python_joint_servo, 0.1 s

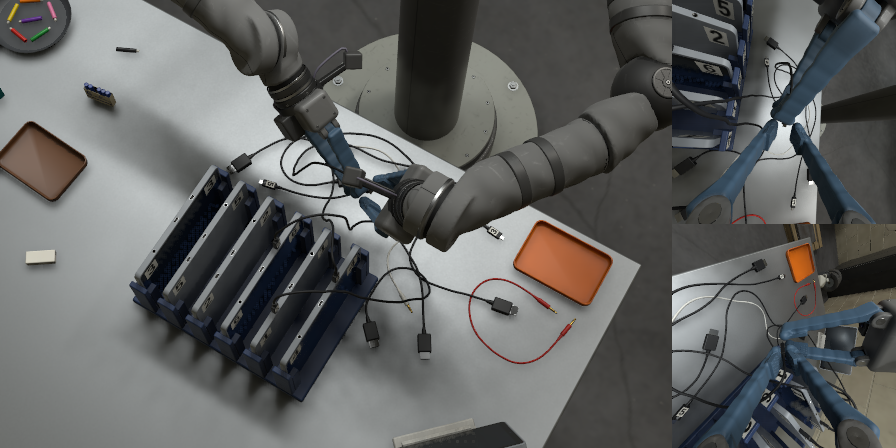R joints 98 32 -110 107 -113 31 -76, 563 51 980, 32 66 -68, 31 61 73, 5. L joints 76 28 -71 72 -111 114 -92, 563 85 971, -30 -43 -85, -95 20 24, 20. Camera 1143 287 2444, -33 -15 -93, -37 93 -2
right.servo_j([1.707, 0.555, -1.929, 1.870, -1.964, 0.543, -1.323])
right.gripper.move(0.005)
left.servo_j([1.332, 0.490, -1.244, 1.259, -1.940, 1.994, -1.607])
left.gripper.move(0.020)

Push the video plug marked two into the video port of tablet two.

right.servo_j([1.786, 0.531, -1.960, 1.860, -1.905, 0.624, -1.406])
right.gripper.move(0.000)
left.servo_j([1.349, 0.567, -1.258, 1.274, -1.923, 2.025, -1.672])
